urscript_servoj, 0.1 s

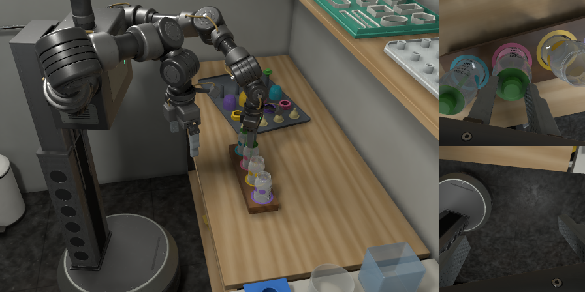R joints 155 48 -135 126 -74 36 -55, 394 -362 1179, 0 1 -100, 53 -85 0, 110. L joints 99 -14 -121 57 -66 26 -31, 586 -33 939, 0 -1 -100, -25 -97 1, 34. Torso joints 762. Base. Camera 532 -1271 1855, -4 79 -61, 100 5 1
servoj([2.7021, 0.8316, -2.3566, 2.1998, -1.2870, 0.6357, -0.9652]) # right
rq_move(0) # right
servoj([1.7317, -0.2418, -2.1109, 0.9893, -1.1494, 0.4462, -0.5364]) # left
rq_move(177) # left
set_torso([0.762])
set_base([0.000, 0.000, 0.0000])

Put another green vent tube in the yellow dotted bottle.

servoj([2.7022, 0.8319, -2.3562, 2.2013, -1.2865, 0.6352, -0.9636]) # right
servoj([1.7786, -0.2157, -2.0926, 1.0361, -1.1652, 0.4619, -0.5269]) # left
rq_move(158) # left
set_base([0.000, 0.000, -0.0005])
